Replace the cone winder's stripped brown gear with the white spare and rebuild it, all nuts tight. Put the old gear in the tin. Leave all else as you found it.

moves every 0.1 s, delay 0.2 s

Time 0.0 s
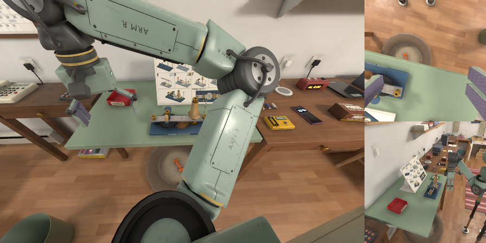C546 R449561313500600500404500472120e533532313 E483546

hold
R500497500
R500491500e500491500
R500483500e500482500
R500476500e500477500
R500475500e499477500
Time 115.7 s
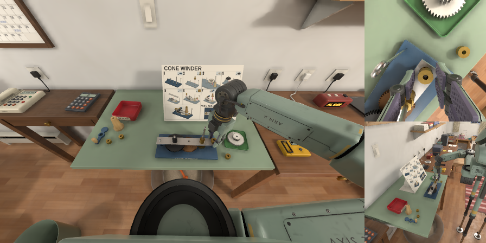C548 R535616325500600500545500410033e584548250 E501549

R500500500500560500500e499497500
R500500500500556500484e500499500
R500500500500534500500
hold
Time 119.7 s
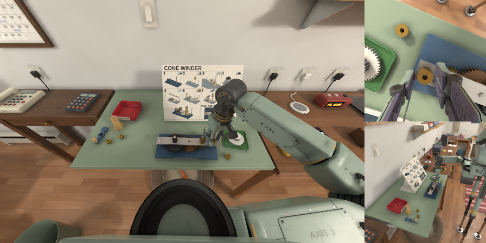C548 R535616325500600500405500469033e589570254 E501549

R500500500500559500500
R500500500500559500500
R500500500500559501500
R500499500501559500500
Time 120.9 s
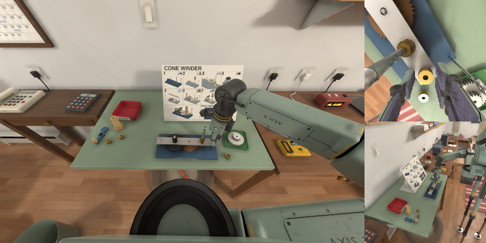C548 R535616325501600500566500575033e584548250 E501549

R500500500500559500500e501501499
R500500500500559500500e500499500
R500500500501559500500e501504500
R500500500500558500500e500500499
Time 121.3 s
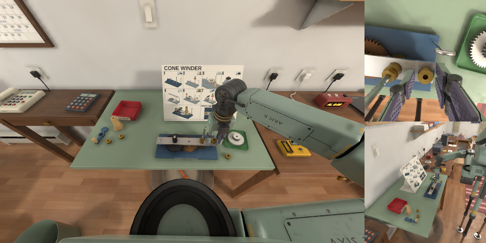C548 R535616325500600500600500497033e584548250 E501549

R500500500500559500500e500501501
R500500500500560500500e500499500
R500500500500558500500e501502500
R500500500500559500500e500501500
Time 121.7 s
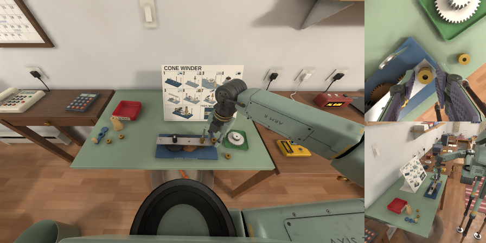C548 R535616325500600500561500421033e584548249 E501549

R500500500500559500500
R500500500500558500500e496489499
R500500500500555500483e499498500
R500500500500534500500
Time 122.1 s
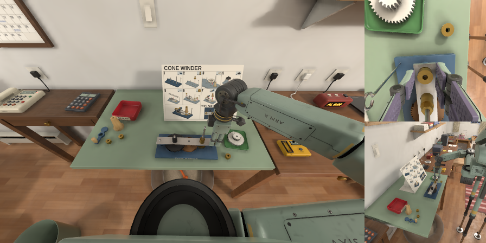C548 R535616325500600500478500402033e583546249 E501549

hold
hold
hold
hold
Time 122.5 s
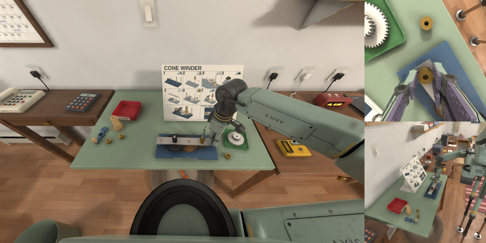C548 R535616325500600500441500419023e583545249 E501549

R499500499500499500493
hold
hold
R499500499500475500500e505513501
R499500499499451500500
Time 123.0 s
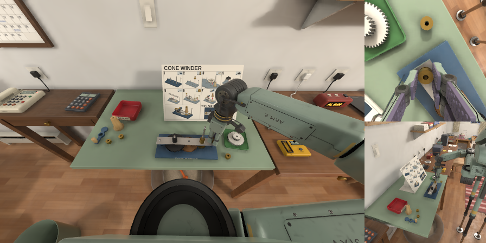C548 R535616325500600500441500419022e583545249 E501549

R500500499499441500500
R500500499500441500500
R500500499500439500500
R500500499499440500500e505523506
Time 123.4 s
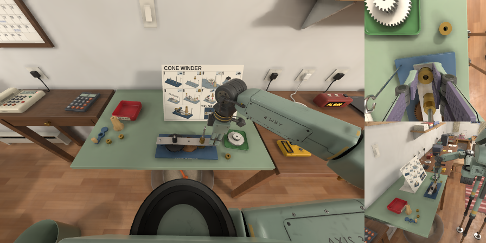C549 R535616325500600500493500400022e585552250 E501549

R500500499499440500500
R500500499500440500500
R500500500500441500500
R500500500499442500500
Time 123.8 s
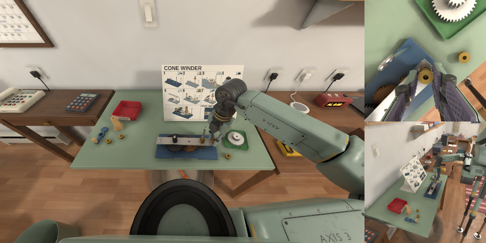C549 R535616325500600500574500432022e587561252 E501549

R500500500500441500500e501509502
R500500500500441500500e500501500
R500500500500441500500
R500500500500442500500e500499499
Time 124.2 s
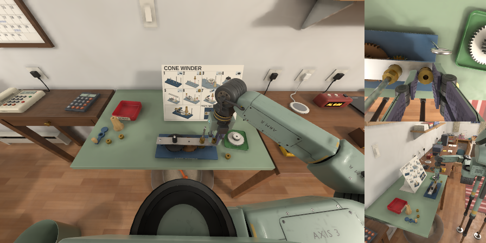C548 R535616325500600500599500513022e588567253 E501549

R500500500500441500500e500494497
R500500501500441500500
R500500501499441500500e500499501
R500500501500440500500e500498499
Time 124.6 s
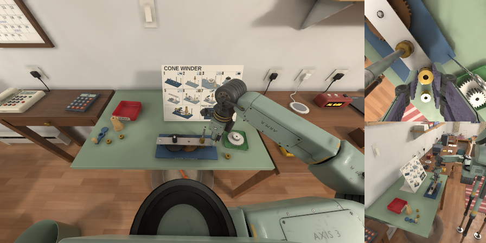C548 R535616325500600500553500585022e588567253 E501549

R500500501500442500500
R500500501500441500500e500498499
R499500501500441501500e500496498
R499500501500440500500
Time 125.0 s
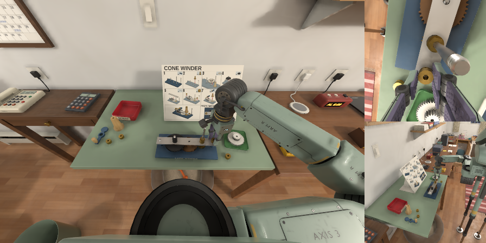C548 R535616325501600500468500595022e588568253 E501549

R499500500500441500500e500498499
R499500500500441500500
R499500500499442500500e501507503
R499500500499445500511
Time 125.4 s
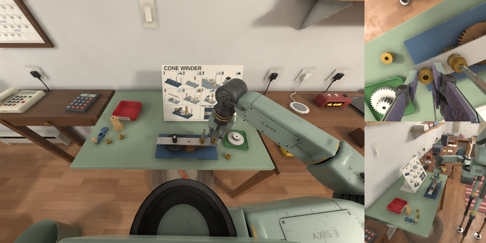C548 R535616325500600500406500535022e588567253 E501549

R499500500500467500500
R499500500500492501500
R500500500500523500500
R500500500500546500500
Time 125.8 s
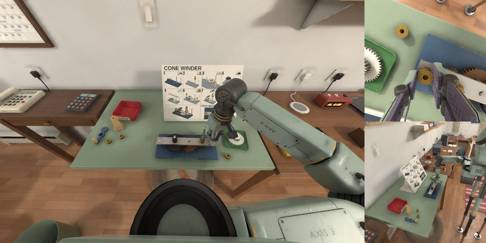C548 R535616325500600500406501465026e589571254 E501549

R500500500500557500500
R500499500500559500500
R500500500500557500500
R500500500500558500500
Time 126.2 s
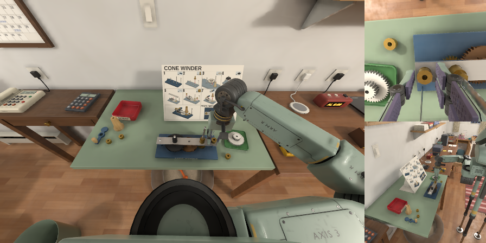C548 R535616325500600500402500520033e588566253 E501549

R500500500500559500500
R500500500501558500500e495477494
R500500500501558500500
R500499499500557500500
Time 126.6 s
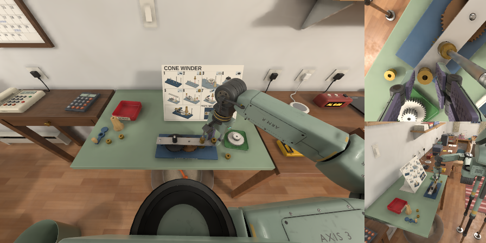C548 R535616325501600499451501587033e587558252 E501549

R500500499500559501500
R500500500501559501500e498494497
R500499500501557500500e499498499
R500500500500557500500e500500500
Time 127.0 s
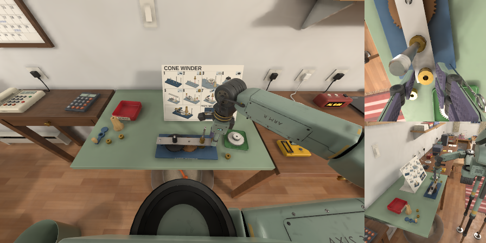C548 R535616325500600499536500593033e584548250 E501549

R500500500500558500500e499498500
R500500500500558500500e501503501
R500500500500559500500e500501501
R500500501500558500500e499498500
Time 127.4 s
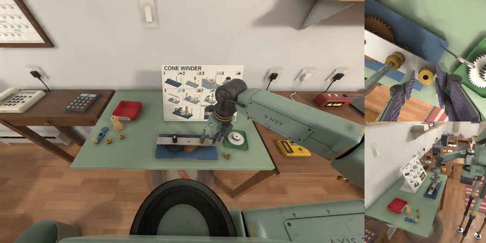C548 R535616325500600500594500533033e584548249 E501549

R500500500500557500500e500500500
R500500500500558500500e500500500
R500500500500558500500e501503500
R500500500500558500500e499497499
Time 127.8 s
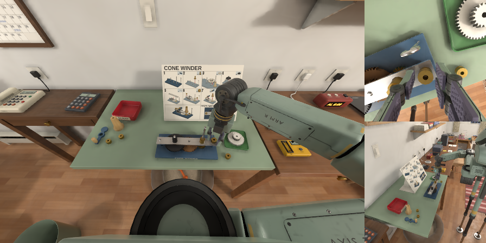C548 R535616325500600500586500448033e584548249 E501549

R500500500500557500500e500501501
R500500500500557499500e500498500
R500500500500558500500
R500500500500555500483
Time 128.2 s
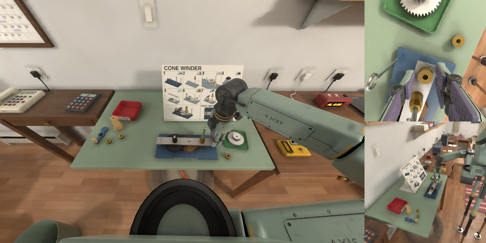C548 R535616325500600500516500401033e584548249 E501549

R500500500500534500500
hold
hold
hold
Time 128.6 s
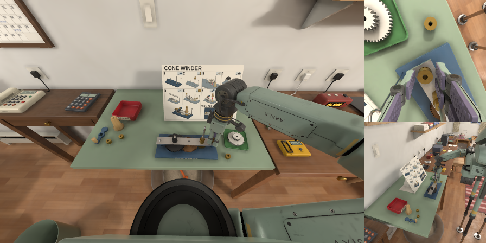C548 R535616325500600500447500415030e582542249 E501549

hold
R500500499500499500493
hold
hold
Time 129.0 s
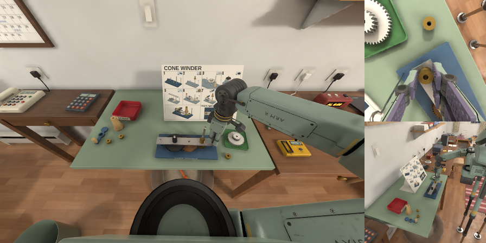C548 R535616325500600500446500416022e582542249 E501549

R500500499500476500500
R500500499500452500500
R500499499499442500500e509525504
R500499499499442500500
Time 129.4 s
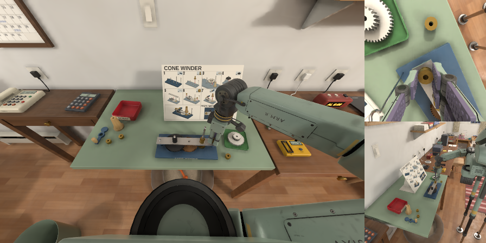C548 R535616325500600500457500409022e582543249 E501549

R500499499500441500500
R500499499500441500500
R500499499500441500500
R500499500500442500500
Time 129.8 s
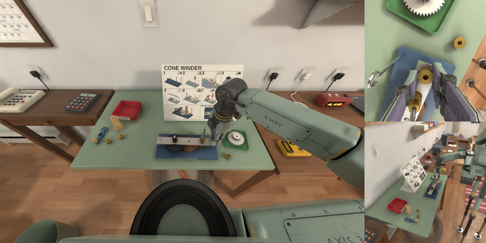C549 R535615325500600500541500409022e586553250 E501549

R500499500500443500500
R500499500500441500500e504523505
R500499500500442500500
R500499500500442500500e501512504
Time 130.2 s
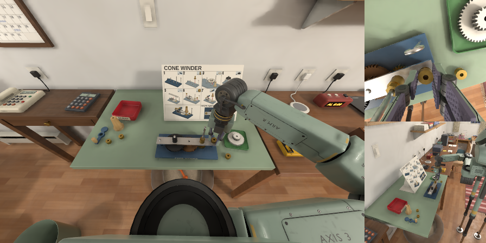C548 R535615325500600500596500473022e587561252 E501549

R500499500500443500500e500498499
R500499500500443500500
R500499500500442500500e500505502
R500499501500442500500e499495500
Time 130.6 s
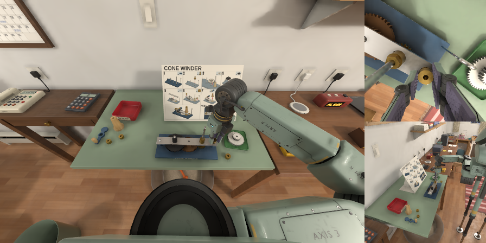C548 R535616325500600500583500556022e588567253 E501549

R500499501500441500500
R500499501500442500500e500503502
R500500500499442500500e499494501
R500500500500442500500
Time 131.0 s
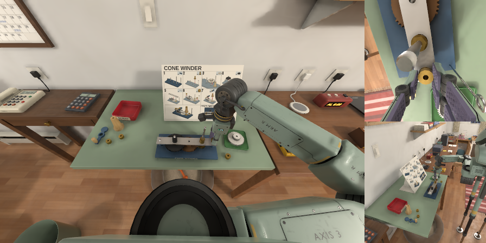C548 R535615325500600500510500599022e588567253 E501549

R500500500500443500500e500502500
R500500500500443500500e499495499
R499499500500443500500
R499499500500442500500e500500500
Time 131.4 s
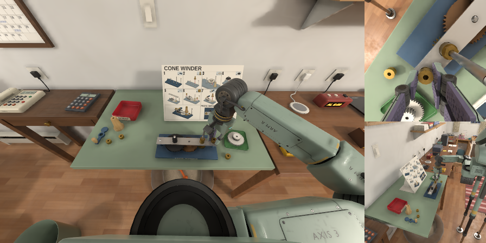C548 R535615325500600500431500572022e588567253 E501549

R499500500499441500500e500496500
R499500500499447500500
R500499500500465501500
R500497500500488501500
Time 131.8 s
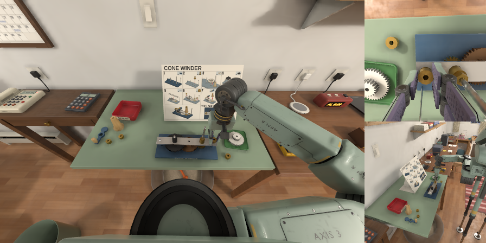C548 R535615325501600500400501495022e588566253 E501549

hold
hold
hold
R501495499500502500500
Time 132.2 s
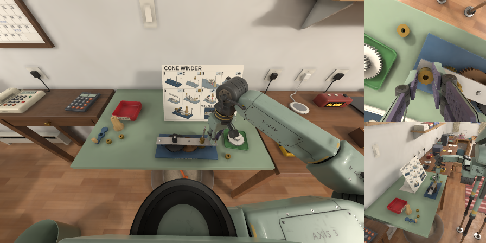C548 R535614325500600500407500464022e588568254 E501549

R504490498500504500500
R512490494500511500500
R521494490500518500500
R530499485500526500500
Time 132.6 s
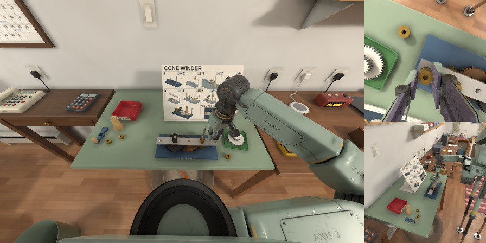C548 R536612325500600500406500467022e588567253 E501549

R536504482500532500500
R537509482500533500500
R538513482499533499500e495501463
R536519483499532499500e494502467
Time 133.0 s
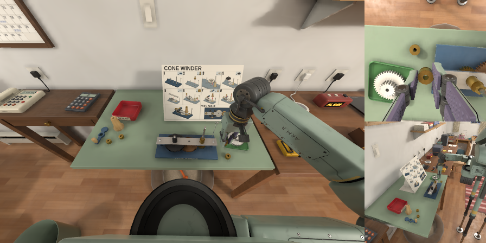C548 R548612319500600500400500503022e588567239 E501549

R532524485500529499500
R523527488500521500500
R514525493500512500500
R506521497500506499500
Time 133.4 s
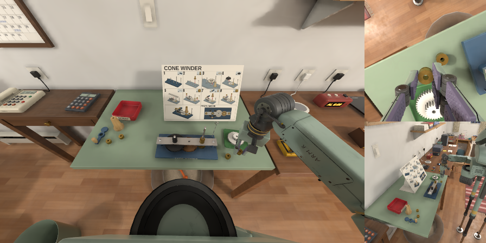C548 R563620311500600500413500549022e585569224 E501549

R502516499
R500509500
hold
hold
